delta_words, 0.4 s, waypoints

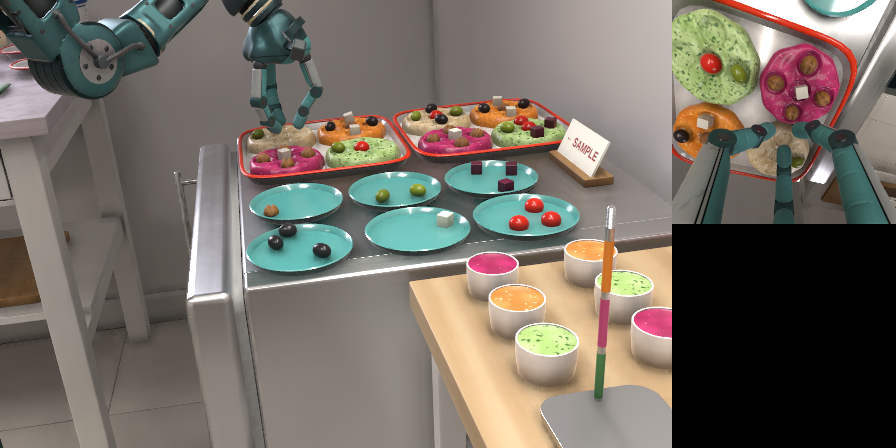R -104 324 1129, 0 100 0, -99 0 10, 24, tips 0 -20 152, 17 10 152, -17 10 152. Base. Camera 1235, -3 41 91, 100 8 0

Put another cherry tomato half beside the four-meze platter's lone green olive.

R right 102 near 114 cw 5 open 1t500500500i500500500m499500500 B500500500
